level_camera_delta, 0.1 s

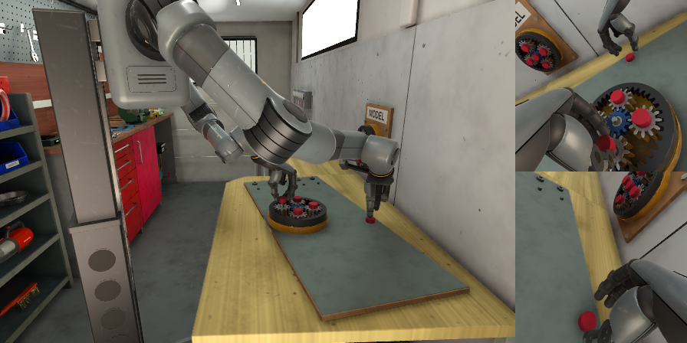R 330 371 822, 0 100 0, 44 0 90, 43, tips 17 17 124, 26 76 125, 6 77 125, -13 40 66. L 70 338 845, -1 100 0, -88 0 -48, 19, tips 17 -27 124, 25 -63 124, 6 -62 124, -14 -43 56. Base. Camera 1278, 0 29 96, 100 2 0

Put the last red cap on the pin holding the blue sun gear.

R500504500500500500492t500504499i500497500m500497500r500500500 L499503500500500500485t501483495i499508498m500508497r500500500
